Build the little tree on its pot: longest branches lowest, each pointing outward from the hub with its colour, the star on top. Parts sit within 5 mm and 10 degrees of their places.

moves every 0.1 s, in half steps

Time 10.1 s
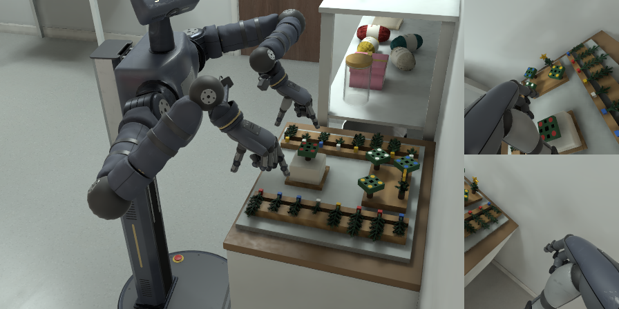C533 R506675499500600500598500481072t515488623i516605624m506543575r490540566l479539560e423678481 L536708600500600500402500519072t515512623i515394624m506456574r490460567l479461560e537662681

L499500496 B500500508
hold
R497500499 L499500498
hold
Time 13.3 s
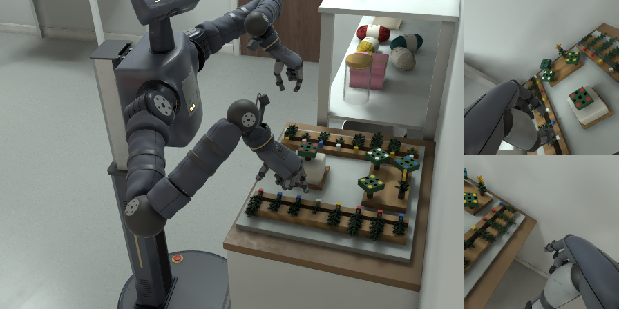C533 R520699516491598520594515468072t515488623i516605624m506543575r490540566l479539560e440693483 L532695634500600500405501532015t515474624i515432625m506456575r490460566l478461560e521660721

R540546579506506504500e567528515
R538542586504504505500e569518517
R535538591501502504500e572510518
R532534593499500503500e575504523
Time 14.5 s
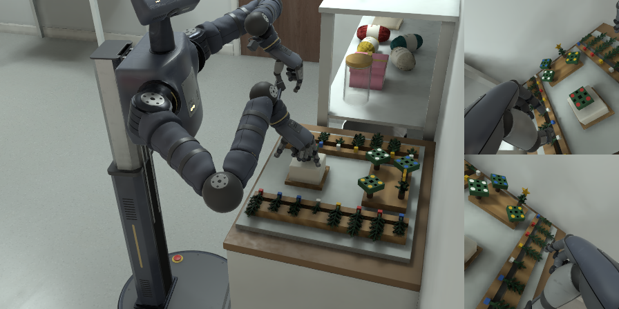C533 R532716566494600507594508466072t515488623i516605624m506543575r490540566l479539560e483690498 L532695634500600500405500532015t515474624i515432625m506456575r490460566l478461560e521660721

R498510539491498492500e536472524
R498508530491498492500e527478516
R499506522492498494500e522484514
R499504517494498496500e516486509 L500500500
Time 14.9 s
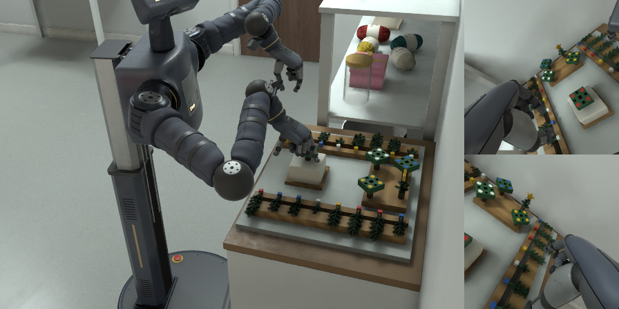C533 R533718572499600501595501467072t515488623i516605624m506543575r490540566l479539560e490685502 L532695634500600500405501532015t515474624i515432625m506456575r490460566l478461560e521660721

R499504511e511488507
hold
hold
hold
hold
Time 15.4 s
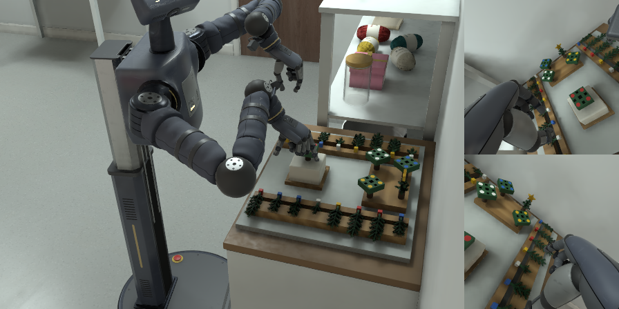C533 R532718573500600500595500468072t515488623i516605624m506543575r490540566l479539560e491684503 L532695634500600500405500532015t515474624i515432625m506456575r490460566l478461560e521660721

hold
R496502501500488500500t500508501i500492501 L517510501
R492506503500476500500t500512501i500489501 L536522500499500503500
R489512504500462500500t500512501i500487501 L559538499497500503500
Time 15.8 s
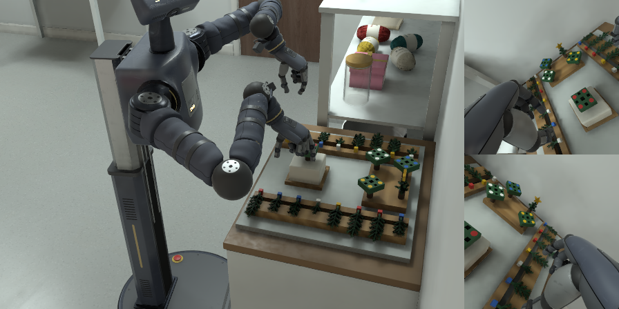C533 R531719574500600500598500479058t515497624i516596625m506543575r490540566l479539560e489684502 L537698634499600499405500532015t515474624i515432625m506456575r490460566l478461560e521663722

R486516507500450500500t500513500i500487500 L575550498496502501500
R484518508500442500500t500513500i500486500 L586560498496502499500
R481520506500438500500t500513500i500487500 L592564498494500500500e498538507
R481520506502438499500t500512500i500487500 L595568499494500500500e502536499
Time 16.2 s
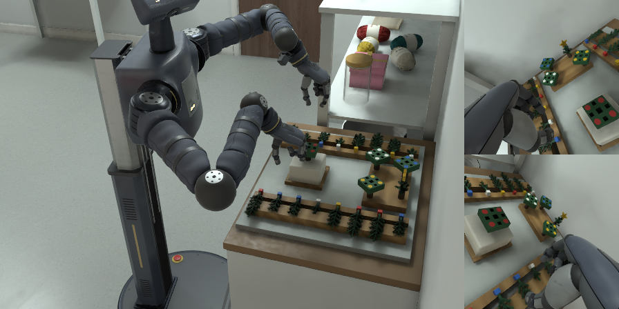C533 R528723575500600500598500521034t515512624i516579625m506543575r490540566l479539560e479686494 L555711634498600496405499533015t515474624i515432625m506456575r490460566l478461560e521671724

R482520508502438499500t500511500i500488500 L597568499494500500500l500500499e506530492
R484520508500436500500t500509500i500495500 L594568497e510530486
R484522508500436500500t500508500i500496500 L596566497494500500500
R484522508502438499500t500502499i500495499m500500499 L596566497494500500500
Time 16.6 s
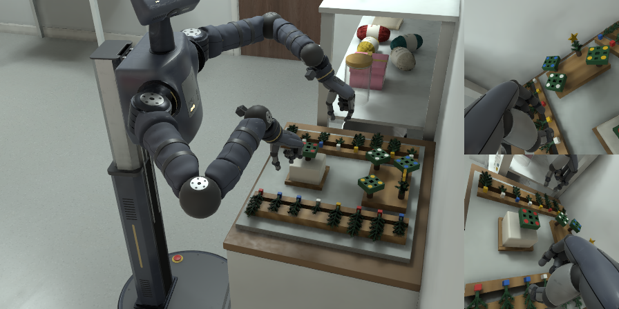C533 R524727577500600500578500563019t515523624i516571625m506543575r490540566l479539560e471686490 L576726633497600492406500533015t515474624i515432625m506456575r490460566l478461559e523678721

R483520506502438499500t501515496i502481495m500500497r500501498l500500498e483494493 L595566499494500502500
R481520506500436500500t500503499i500497499m501500500r500501500l500500499 L594568497494500502500
R483520506500436500500t501517496i501487496m500500499r500500498l500500498 L592570496494500500500
R484522508500436500500t499494502i498509503m500500502r500500501l500500501 L583570497
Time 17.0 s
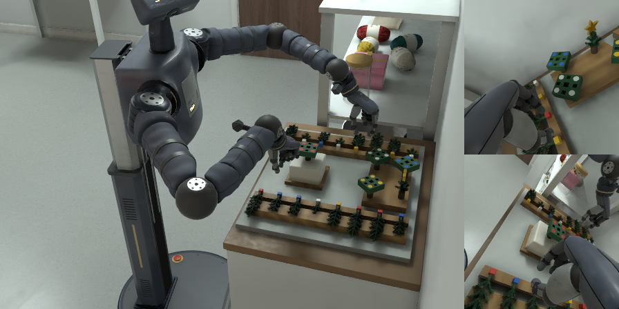C533 R520732578500600500542500591001t516535622i517558622m506543573r490540565l479539558e469686489 L595740633495599489406499533015t515474624i515432625m506456575r490460566l478461559e527685713

R484522508500438500500t500503500i500496500m500500499r500500499l500501500 L571568497496500499500
R482522508500438500500t499490503i498510503m500500501r500500501l500500501 L546558497
R482520508500436500500i499506501r500500501 L523544499
R482520508500436500500t500494501 L508522499
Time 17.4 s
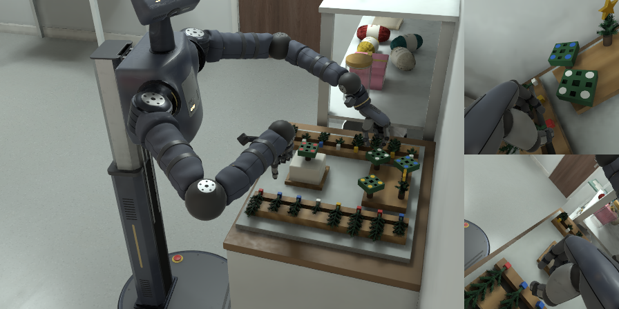C533 R517736580500600500497500600014t515527624i515567625m506543574r490540566l479539559e473690492 L603752633495599487406499533015t515474624i515432625m506456575r490460566l478461559e529691706

R482520508500436500500
R482520508500436500500
R482520508499438498500e539510529
R482522508500438500500e540508531 Le501492502
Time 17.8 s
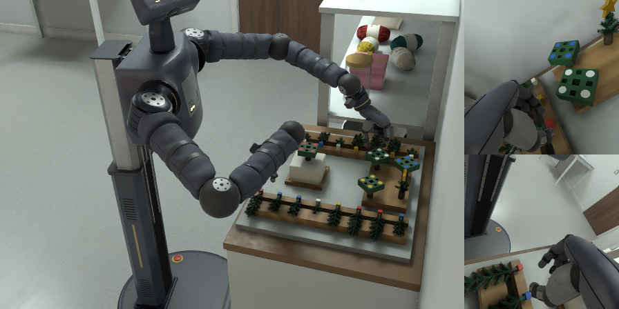C533 R513741582500600500453500588015t515525624i515568625m506543574r490540566l478539559e481693497 L603752633495599487406500533015t515474624i515432625m506456575r490460566l478461559e529692706

R484522508500438500500
R484522508500436500500
R482524508500438500500
R482526508500440500500
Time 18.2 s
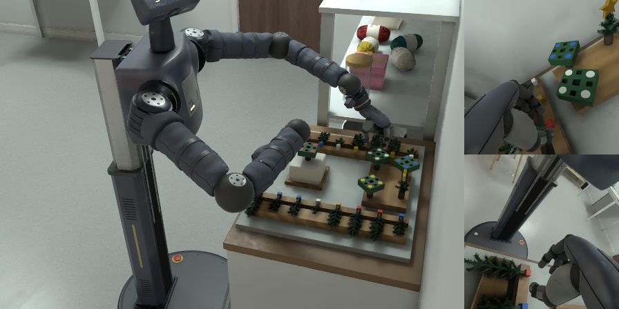C533 R509746583500600500418499558015t515525624i515568625m506543574r490540566l478539559e489696505 L604752633495599487406500533015t515474624i515432625m506456575r490460566l478461559e529691706

R484528508500446500500
R489528504500458500500
R492526503500474500500e515504518
R496516501500488500500
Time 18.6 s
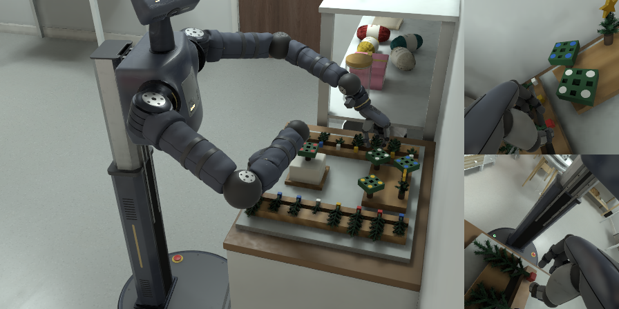C533 R507751584499600500406499534015t515525624i515568625m506543574r490540566l478539559e494699511 L604752633495599487406500533015t515474624i515432625m506456575r490460566l478461559e529691706

hold
hold
R500512500t500504500i500496500
R498524501t500505500i500495500
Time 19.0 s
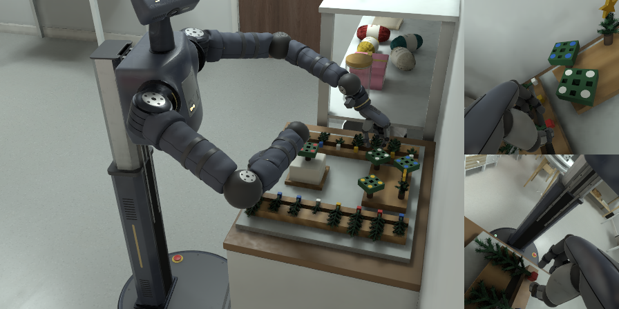C533 R507753584500600500406499533013t515527624i515567625m506543574r490540566l478539559e494699512 L603752633495599487406500533015t515474624i515432625m506456575r490460566l478461559e529691706

R497526499t500505500i500495500
R499518498t500504500i501495500
R500510500t500503500i501495500
R500502500499498498500t500503500i501495500
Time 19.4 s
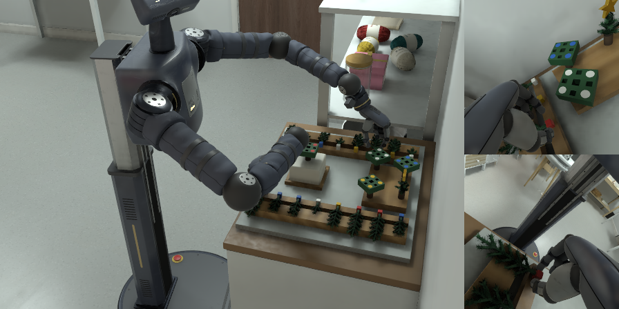C533 R507757584500600501406499533005t515532624i516560626m506543574r490540566l478539559e494701512 L603752633495599487406500533015t515474624i515432625m506456575r490460566l478461559e529691706

Rt500504500i500495500
R500498500500500500500t500504500i500495500
R500500500t499500500i500498500
Rt500504499i501494498m500500499r500500499
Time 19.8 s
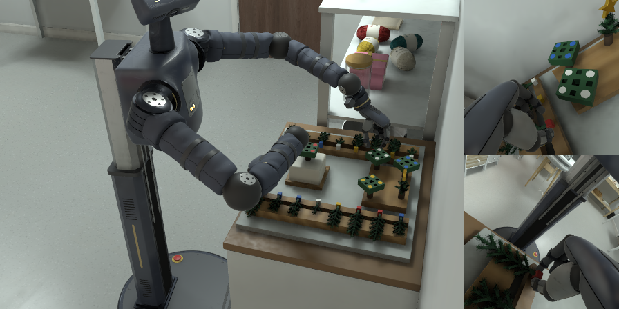C533 R507757584500600500406500533003t515533625i516559626m506543574r490540566l478539559e494701512 L603752633495599487406500533015t515474624i515432625m506456575r490460566l478461559e529691706

Rt501509497i502490496m500500497r500500497l501501498
R500496500t501511496i502488495
R500480500m500500497r500500497l501500497
R503458501500502500500t501512496i502488496m500500497r500500497l500500498
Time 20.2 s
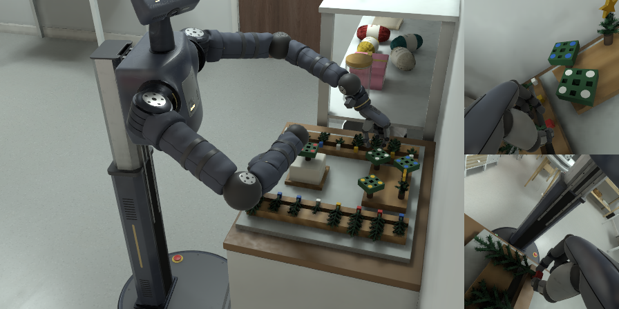C533 R507754584500600500406500533001t515534624i516557625m506543571r490540563l479540557e494700512 L604752633495599487406500533015t515474624i515432625m506456575r490460566l478461559e529691706

R514446510498516501500m500500497r500500497l500500498
R524442521498532501500m500500497r500500497l500500498
R536446532498548501500
R543450538498556501500t502512497m500500497r500501497l500501498e508476499
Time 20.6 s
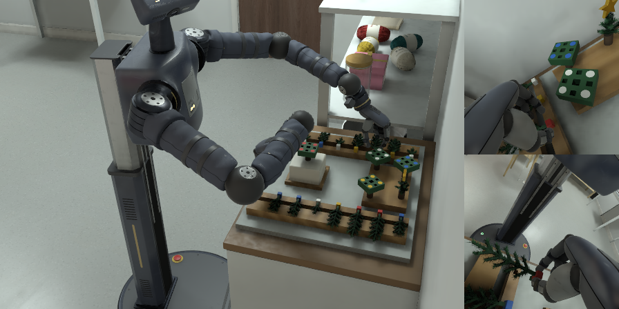C533 R513742589499600499418500557001t515534624i516557625m506544567r490540560l479540554e496696512 L603752633495599487406500533015t515474624i515432625m506456575r490460566l478461559e529691706

R545456540499560503500e509478501
R545458540499560503500m500500497r500501498l500501498e510478503
R545462540499560503500
R547464539498562501500m500501498r499501498l500501498
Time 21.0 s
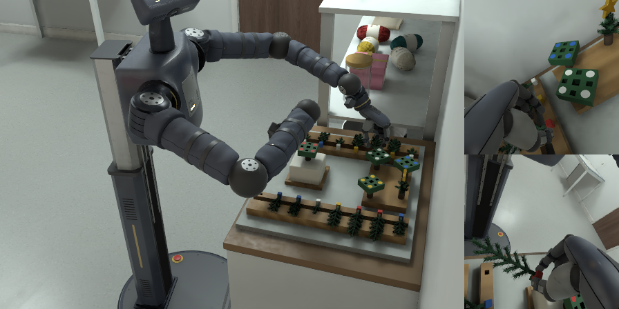C533 R522733598497600498450500587001t515534624i516557626m506544564r490541557l478541552e498691513 L603752633495599487406500533015t515474624i515432625m506456575r490460566l478461559e529691706

R545466540500562500500
R545466538501562502500
R545470538501562502500
R544476536499562503500e511472507
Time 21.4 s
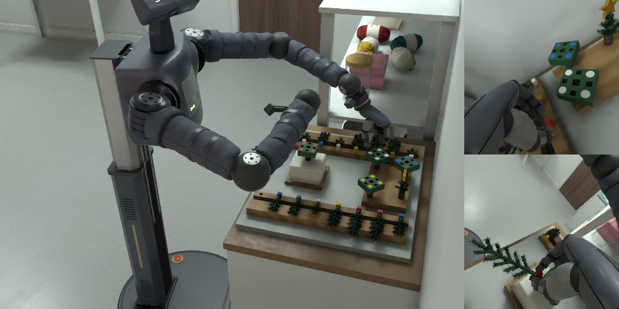C533 R532727606495600500493500600002t515534624i516557626m506545563r490542556l478542551e500688514 L603752633495599487406500533015t515474624i515432625m506456575r490460566l478461559e529691706

R544480536501560502500e511472509
R543486534501558502500e513478513
R534494526501548502500e510486511
R525502519501536502500e507492508
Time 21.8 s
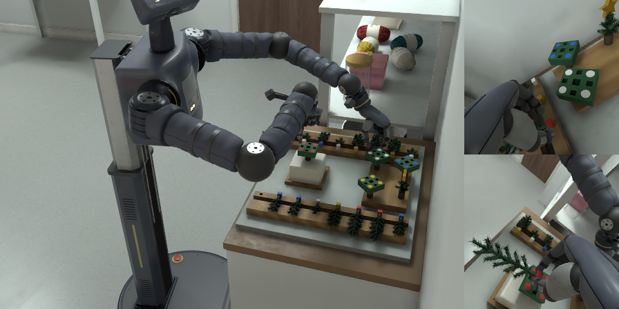C533 R540724612493600502531500595002t515534624i516557626m506545563r490542556l478542551e502683517 L604752633495599487406500533015t515474624i515432625m506456575r490460566l478461559e529691706

R512512511500520500500e504498505
R503518503e500504500
R500514500
R499510498
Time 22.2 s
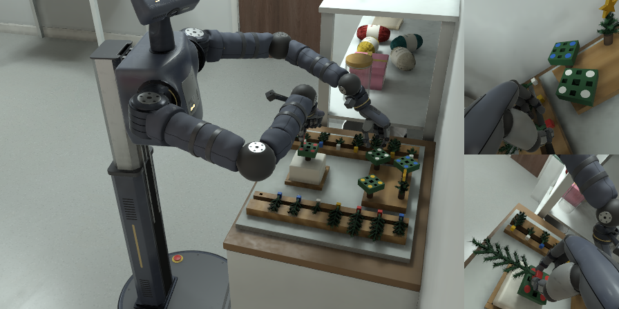C533 R541727613494600502537500593002t515534624i516557626m506545563r490542556l478542551e503683518 L603752633495599487406500533015t515474624i515432625m506456575r490460566l478461559e529691706

hold
hold
hold
hold
R498500501499502496500
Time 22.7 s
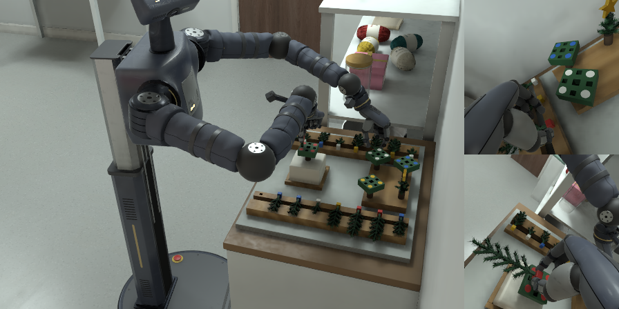C533 R541728613494600502537500593002t515534624i516557626m506545563r490542556l478542551e503683517 L604752633495599487406500533015t515474624i515432625m506456575r490460566l478461559e529691706

hold
R499502503
R499506503
R498508501
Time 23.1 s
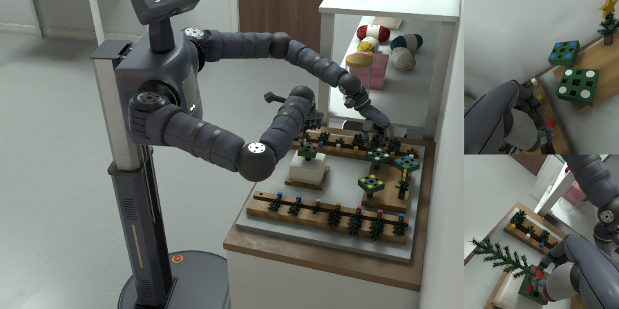C533 R541729614495600502537500593002t515534624i516557626m506545563r490542556l478542551e503683518 L603752633495599487406500533015t515474624i515432625m506456575r490460566l478461559e529691706

R500508500t503512496i501489496r500501500
R500510500
R500510500
R500510500
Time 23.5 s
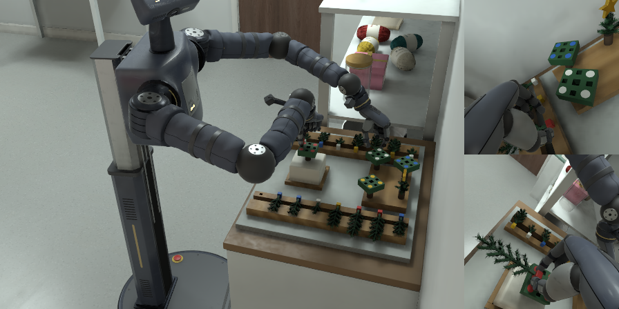C533 R541731614495600502537500593002t516534624i516557626m506545563r490543556l478542551e503685518 L603752633495599487406500533015t515474624i515432625m506456575r490460566l478461559e529691706

R500512500
R498512501
R497508499
R499504498
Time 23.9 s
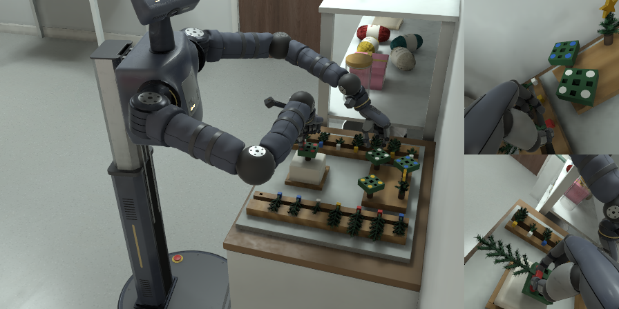C533 R541733614495600502537500593001t516535624i516557626m506545563r490543556l478542551e503686518 L604752633495599487406500533015t515474624i515432625m506456575r490460566l478461559e529691706

R500502500
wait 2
Rt501506498i501494498
Rt500501500i500499500
Rt500499500i500502500
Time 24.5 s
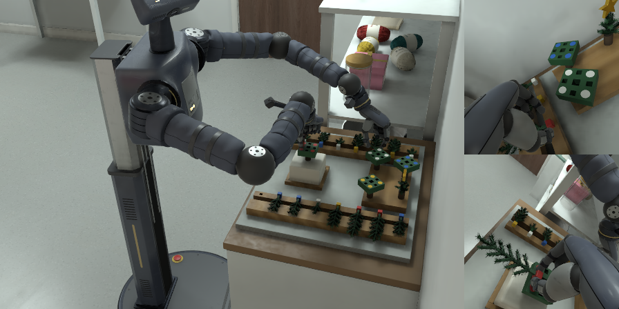C533 R541733614495600502537500593003t516534624i516558626m506545563r490543556l478542551e503686518 L603752633495599487406500533015t515474624i515432625m506456575r490460566l478461559e529691706

Rt500497500i500503500
Rt500496500i499504500
Rt500492500i499509500m500500502r500499502l500499501
Rt499494500m500499505r500497503l501497503
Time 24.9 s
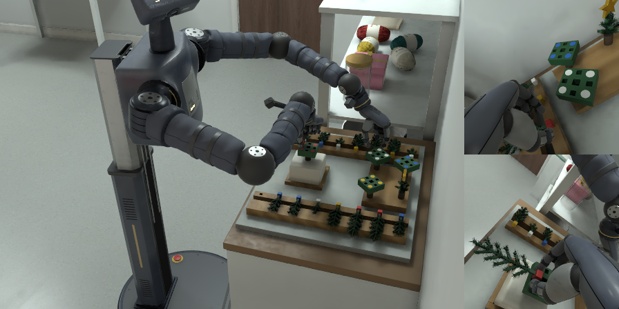C533 R541733614495600502537500593010t516529624i515563626m507545564r490542556l478542551e503686518 L604752633495599487406500533015t515474624i515432625m506456575r490460566l478461559e529691706

Rm500499504r500498506l500499504
Rm500498505r500499504l500499503
Rm500498504r500500503l500501504
Rm500499504r500500502l501499504
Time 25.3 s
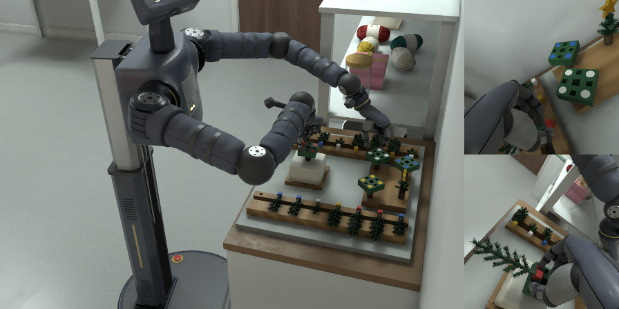C533 R541733614495600502537500593015t515525624i515569626m507542570r490540562l478540556e503686518 L603752633495599487406500533015t515474624i515432625m506456575r490460566l478461559e529691706

Rr500500502l501499504
Rm500501502r500500502
R500498500r500500502
R499488498500502500500m500501502r500500502
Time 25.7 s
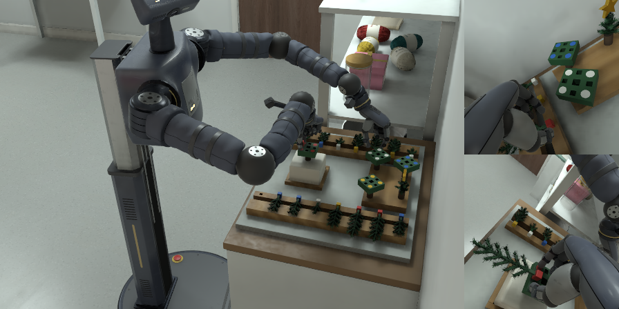C533 R541733614495600502537500593016t515525624i515569626m507543573r490540565l479539559e503686518 L604752633495599487406500533015t515474624i515432625m506456575r490460566l478461559e529691706

R501470497
R511466488500512500500
R526474472501528502500
R541490454503542501500
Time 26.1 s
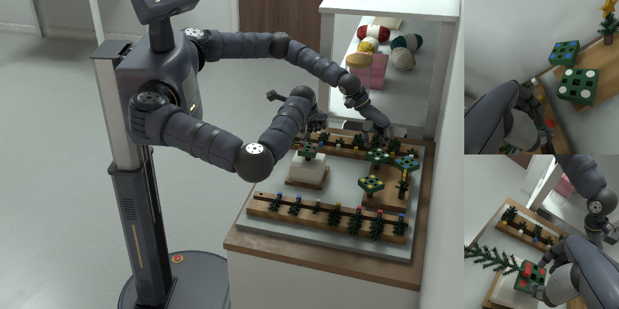C533 R545727610495600503550500587016t515525624i515569626m507543574r490540566l479539560e502683516 L603752633495599487406500533015t515474624i515432625m506456575r490460566l478461559e529691706

R549504439503552501500e480488471
R552516429503558503500
R551522426503562503500
R548528424503560501500
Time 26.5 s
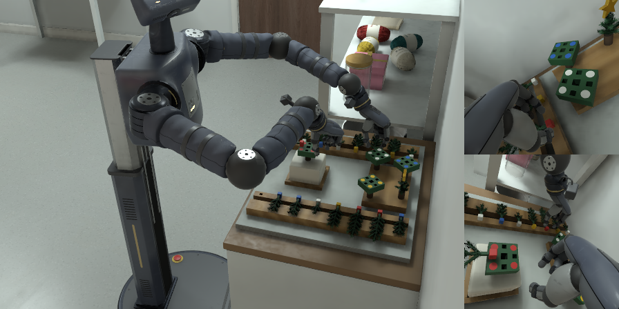C533 R556730595495600507581500558016t515525624i515569626m507543574r490540566l479539560e497682509 L604752633495599487406500533015t515474624i515432625m506456575r490460566l478461559e529691706

R546532423501560502500
R545536421503560501500
R542538420503558501500
R542540420503558501500
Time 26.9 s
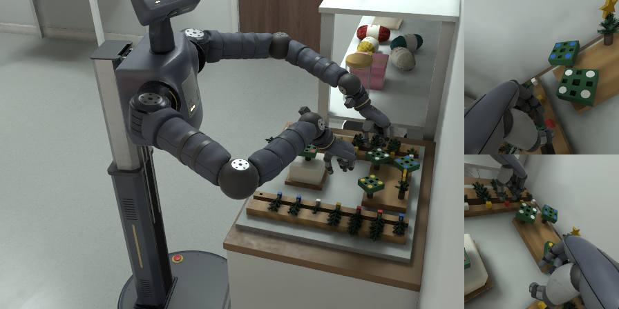C533 R565738578498599511598500519016t515525624i515569626m507543574r490540566l479539560e492686505 L604752633495599487406500533015t515474624i515432625m506456575r490460566l478461559e529691706

R543538422502558499500
R542540424502558499500e496518501
R541542429504556499500e503516508
R536542443502546499500
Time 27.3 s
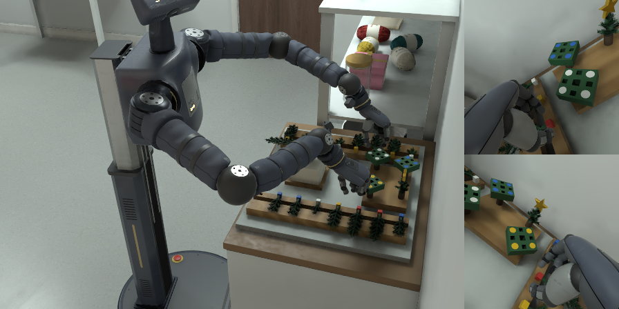C533 R575747563503599513597500477016t515525624i515569626m507543574r490540566l479539560e491690505 L603752633495599487406500533015t515474624i515432625m506456575r490460566l478461559e529691706

R525538462499530498500
R514528480499518498500
hold
hold
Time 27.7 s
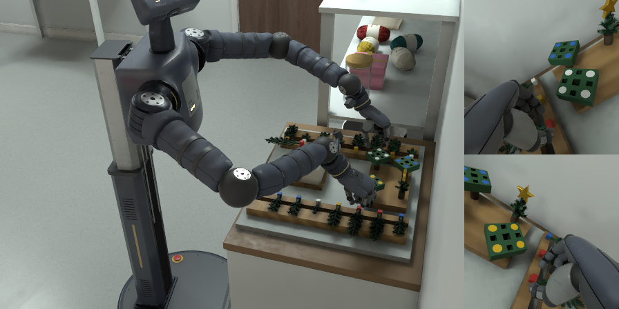C533 R578752559505599513594500466016t515525624i515569626m507543574r490540566l479539560e492694507 L604752633495599487406500533015t515474624i515432625m506456575r490460566l478461559e529691706

hold
hold
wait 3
R500512500t500505500i500494500
R499524498
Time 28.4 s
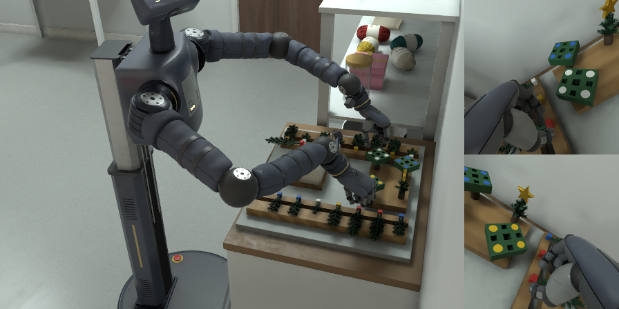C533 R578752559505599513594500467014t515526624i515568626m507543574r490540566l479539560e492694507 L603752633495599487406500533015t515474624i515432625m506456575r490460566l478461559e529691706

R499526498i500493500
R500518500t500504500i501493500
R498510501i501493500
R498504501t500504500i501493499
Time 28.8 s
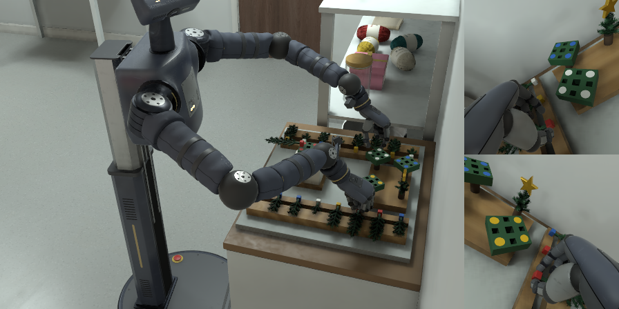C533 R577757559505599513594500467004t515532624i516559626m507543574r490540566l479539560e492696507 L604752633495599487406500533015t515474624i515432625m506456575r490460566l478461559e529691706

Rt500504500i501493499
Rt500501500i500497499
Rt500504499i501493498
Rt501509497i502489496m500500497r500500497l501500498
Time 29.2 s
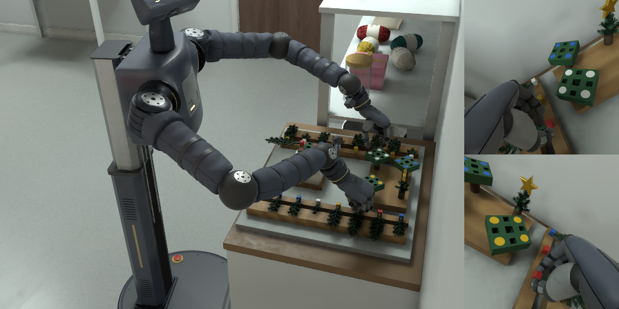C533 R577757559505599513594500467003t515532625i516557626m507543574r490540566l479539560e492696507 L604752633495599487406500533015t515474624i515432625m506456575r490460566l478461559e529691706

Rt501511496i502487495
R500496500m500500497r500500497l501500497
R500478500m500500497r500500497l501500497
R497458503i502488496m500500497
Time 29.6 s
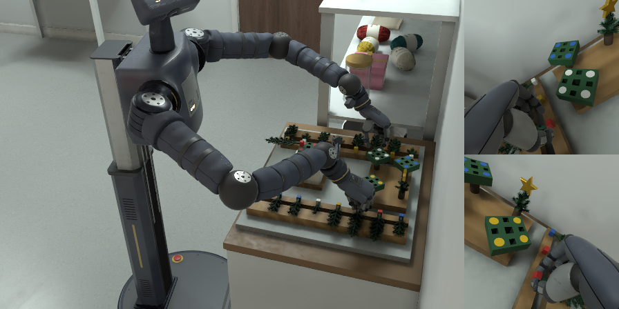C533 R578755559505599513594500467002t515533624i516556625m507543570r490540562l479539556e492696507 L604752633495599487406500533015t515474624i515432625m506456575r490460566l478461559e529691706

R486440520t501511497m500500497r500500497l500500498
R473430539i502489496m500500497r500501497l500500498e511468501
R459428560498502501500e518468509
R447436579497502503500m500500497r500501498l500501498e525472519
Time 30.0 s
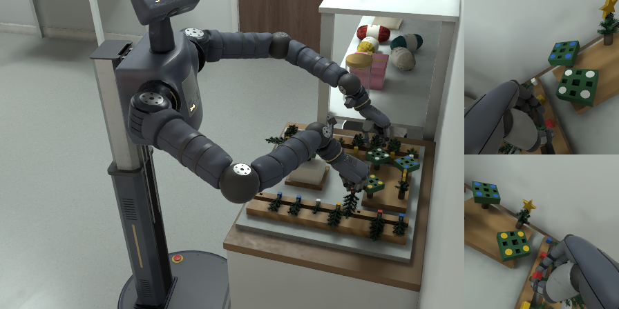C533 R572741566505599512594499466002t515533624i516556625m507543567r490540559l479539554e493690507 L603752633495599487406500533015t515474624i515432625m506456575r490460566l478461559e529691706

R440446590497502503500
R439450593496502501500
R437456595496502501500m500501498r500501498l500501499
R436460596495502504500
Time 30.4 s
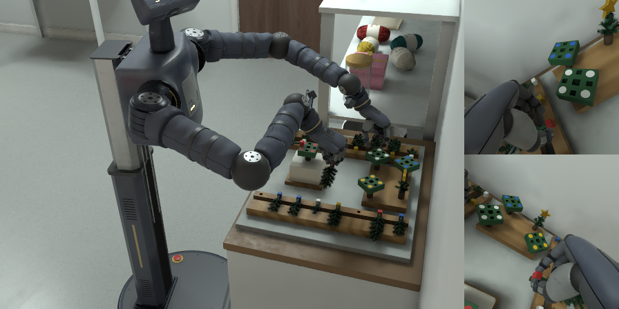C533 R559731585505599510594499465002t515533624i516556625m507544564r490541557l479540552e501687515 L603752633495599487406500533015t515474624i515432625m506456575r490460566l478461559e529691706

R437466593e546480567
R440472590496502501500m500501499r499502499l500501499
R451484574
R463496553e524488551
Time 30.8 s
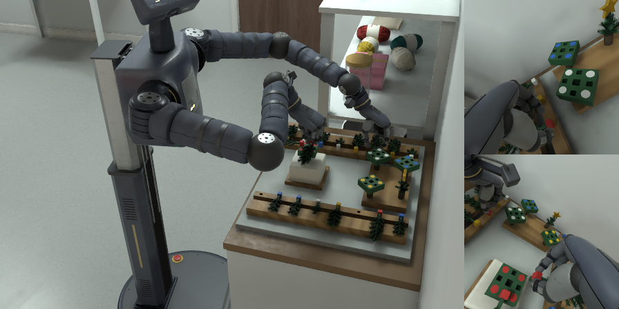C533 R547725604504600507593499463003t515533624i516556625m507545563r490543556l478541551e509684530 L603752633495599487406500533015t515474624i515432625m506456575r490460566l478461559e529691706

R481508525499500503500e512484523
R494514508e505486509
R500514500e501496502
R500510500e500500500
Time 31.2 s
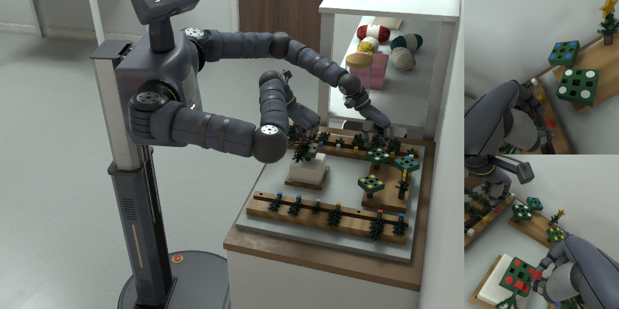C533 R544727607503600506593499463003t515533624i516556625m507545563r490543556l478542551e511681533 L604752633495599487406500533015t515474624i515432625m506456575r490460566l478461559e529691706

hold
hold
hold
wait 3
R501500497
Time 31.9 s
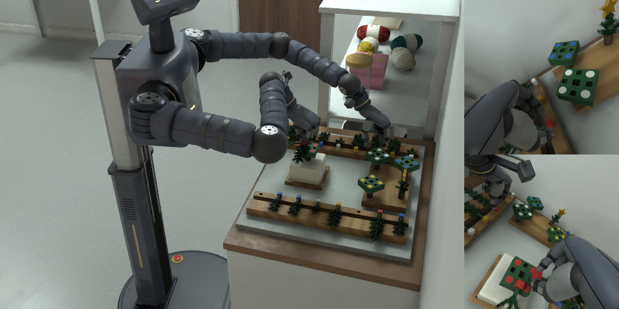C533 R544728607503600506593500463003t515533624i516556625m507545563r490543556l478542551e511681533 L604752633495599487406500533015t515474624i515432625m506456575r490460566l478461559e529691706

R502500495501500497500
hold
R499502498500500500500
R500504500
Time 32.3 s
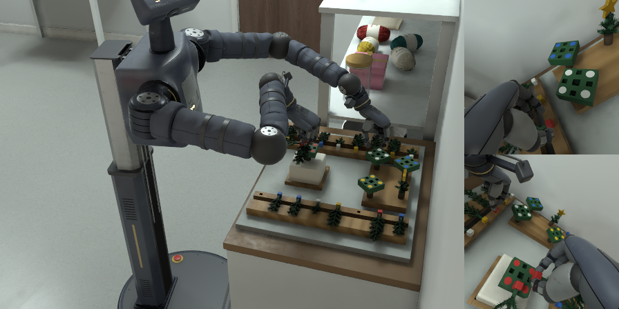C533 R545728606504600507593499463003t515533624i516556625m507545563r490543556l478542551e511682532 L603752633495599487406500533015t515474624i515432625m506456575r490460566l478461559e529691706

R500506500
R500506500
R500506500
R500506500
